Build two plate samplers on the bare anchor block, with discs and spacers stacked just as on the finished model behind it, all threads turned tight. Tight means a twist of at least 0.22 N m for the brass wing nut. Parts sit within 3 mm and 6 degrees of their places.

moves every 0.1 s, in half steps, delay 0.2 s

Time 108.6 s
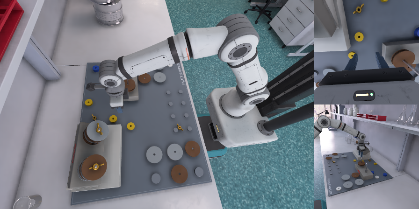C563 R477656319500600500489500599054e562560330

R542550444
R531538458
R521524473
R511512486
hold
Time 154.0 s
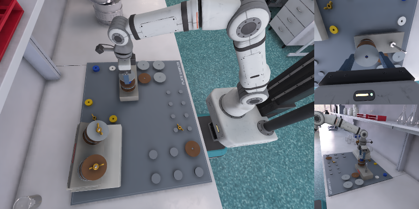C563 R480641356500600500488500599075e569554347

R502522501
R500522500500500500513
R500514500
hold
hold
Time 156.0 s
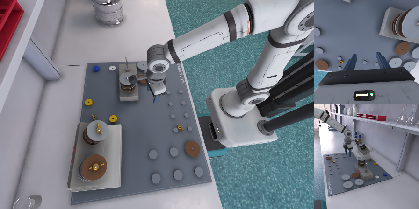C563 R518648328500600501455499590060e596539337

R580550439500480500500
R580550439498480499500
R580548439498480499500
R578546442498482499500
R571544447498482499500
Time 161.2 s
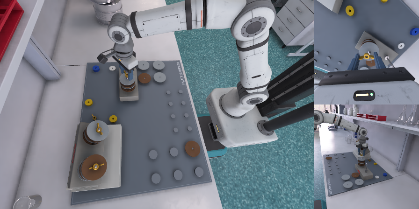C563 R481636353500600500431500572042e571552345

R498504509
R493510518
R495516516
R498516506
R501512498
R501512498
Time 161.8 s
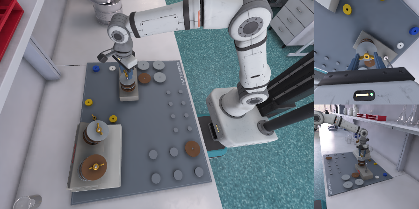C563 R480639356500600500431500572042e570553346

R500514500
R500514500
R500510500
hold
hold
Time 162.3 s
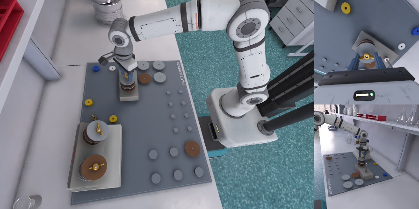C563 R480642356500600500431500572042e569554346

R500502500500500500513
hold
hold
hold
hold
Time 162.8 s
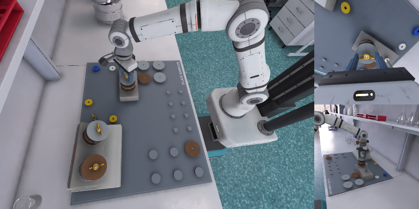C563 R480642356500600500431500572055e569554346

hold
R500498500500508500500
R502496501500522500500
R502494501500540500500
R500492500500556500500
R500490500500568500500
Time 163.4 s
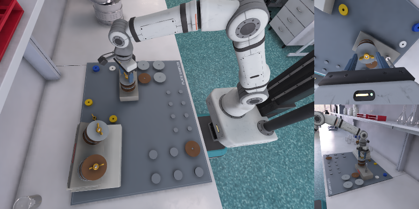C563 R481641356500600500442500581055e569554346

R500490500500574500500
R500490500500578500500
R500490500500578500500
R501490498500578500500
R503490500500578500500
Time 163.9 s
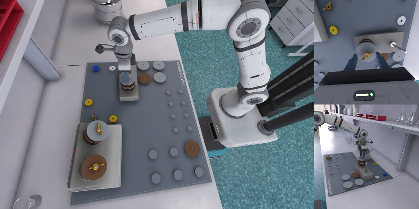C563 R480639356500600500504500600055e570554346

R500490500499576502500
R499490502499570502500
R500492500500560500500
R500494500500546500500
R500496500500528500500
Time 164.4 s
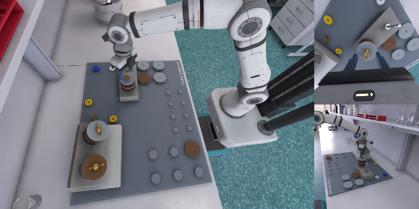C563 R480637356500600500563500578055e570553346

R502498501500512500500
hold
hold
R500500500500500500500
R499504494
R499514489
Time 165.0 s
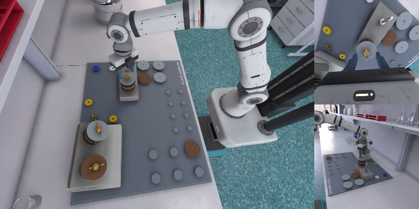C563 R480636356500600500572500569055e570553346

R497520485
R497524488
R500516487500498500500
R504504485500496500500
R503496480500494500500
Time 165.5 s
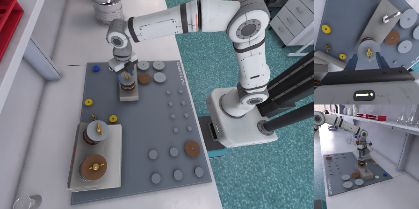C563 R480641353501600500572499569055e569554345

R503496474500494500500
R495498471500494500500
R482498468500494500500
R473500473500494500500
R471500482499494502500
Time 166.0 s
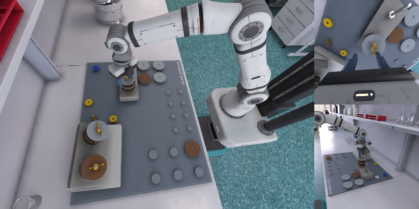C563 R479640345501600501568499573056e569554342

R468500502499494502500
R457500527500494500500
R459500539500494500500
R474502536500494500500
R501500531500494500500
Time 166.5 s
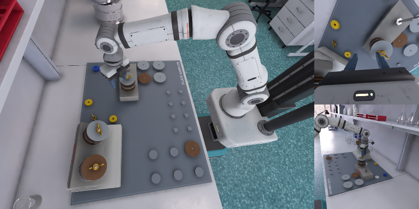C563 R469640349501600500564500577055e561561343

R521498532502492501500
R527498530
R531498519500494500500
R537500499500494500500
R550500476500494500500
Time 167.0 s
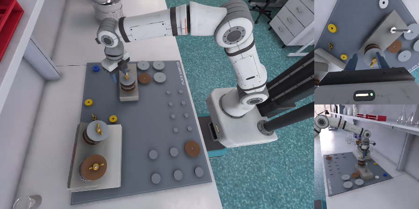C563 R474640355500600500560500580055e564558346

R547500464500494500500
R532500464501494498500
R506500467501494498500
R488500464498494499500
R478500467498494499500
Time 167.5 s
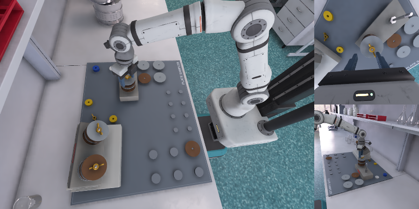C563 R481641347500600501555499583056e571553343

R475500477500494500500
R467500497500494500500
R454500519499494502500
R452500531499494502500
R468500531500492500500
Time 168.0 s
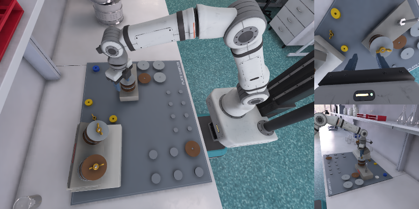C563 R474641345501600500551499586056e564558342

R495500529500492500500
R515500535500494500500
R524500534500494500500
R527500524500494500500
R536500503502494501500
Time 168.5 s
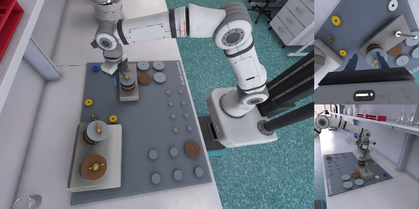C563 R473641353501600500545500589055e563559346

R552500486502494501500
R553498473500494500500
R537498470498494499500
R512500469500494497500
R494502462501494498500
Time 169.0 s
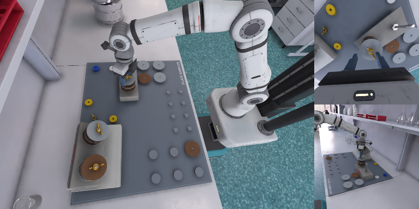C563 R483641350500600500541500591056e572552344

R484500462500494500500
R478500472500494500500
R468500492500494500500
R451500510500494500500
R450500521499494502500
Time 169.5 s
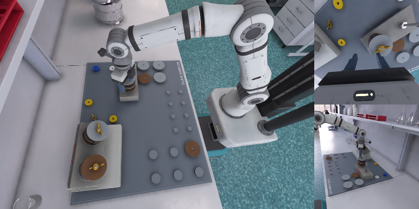C563 R479641343501600501536499593056e568555341

R464500525499494502500
R489500530500494500500
R507498536500494500500
R516498538500494500500
R522500530502494501500
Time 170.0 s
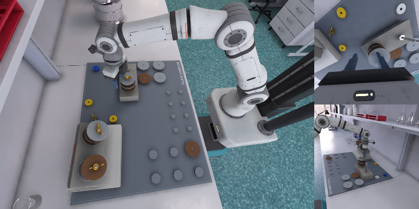C563 R473641350501600500531500595055e563559344

R535500510502494501500
R555500493500494500500
R556500481500494500500
R542498477500494500500
R518500471500494500500
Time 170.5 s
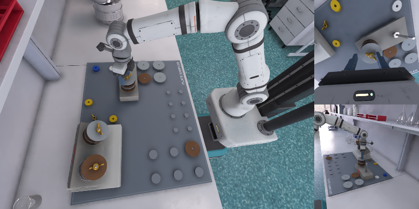C563 R482641351500600500526500597055e571553345

R500500462500494497500
R490500461500494497500
R484500469500494500500
R485500483
R492500494500498500500
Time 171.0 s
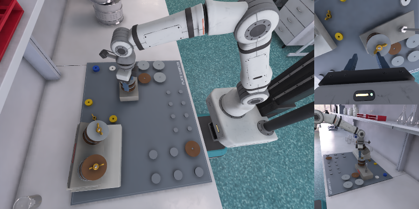C563 R482641343500600501520499598056e571552341

hold
hold
hold
R472500506499496502500
R447500511500494500500
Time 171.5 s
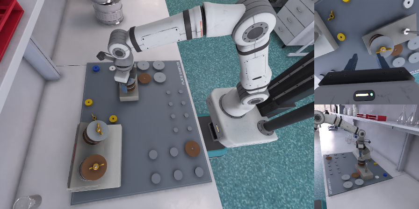C563 R482641343500600501520499598055e570553341

R449500518500494500500
R471502520500494500500
R495498532499494502500
R506498541500494500500
R514500537500494500500
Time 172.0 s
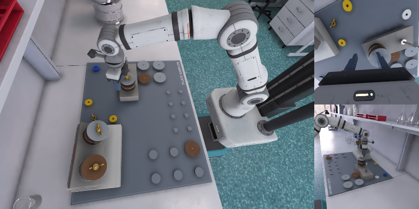C563 R474641347500600500515500599055e564559343

R522500523502494501500
R543500507502494501500
R559498496500492500500
R554498490
R534500486501494498500
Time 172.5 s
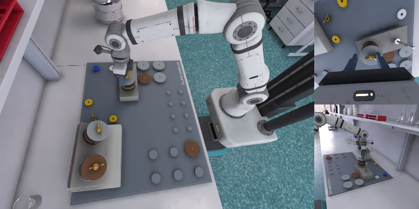C563 R481642352500600500509500600055e570553345

R503506500
R483510517
R475512528
R476512527
R485508516
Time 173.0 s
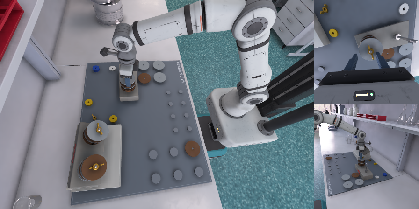C563 R482643354500600500506499600055e570553345

hold
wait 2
R500500500500500500460
R500500500500500500460
R500500500500500500460
R502500501500500500460
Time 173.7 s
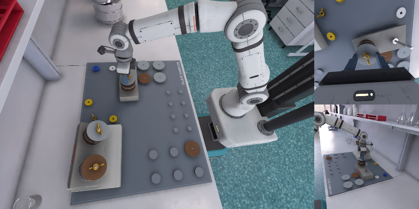C563 R480644356501600500506500600055e568555346

R500500503500500500465
hold
hold
hold
hold
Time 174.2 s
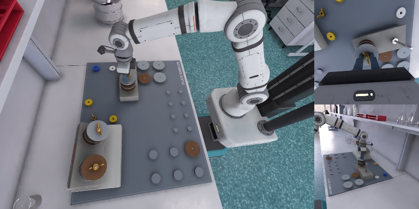C563 R480644356501600500506500600017e568555347

hold
R500500500500524500500
R500500500500564500500
R500500500502594501500
R500500500502606501500
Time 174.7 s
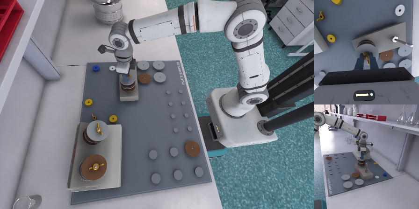C563 R480644356501600500534500594016e568555347

R500500500500608500500
R500500500500608500500
R500500500500608500500
R498500499502608501500
R498500499502608501500
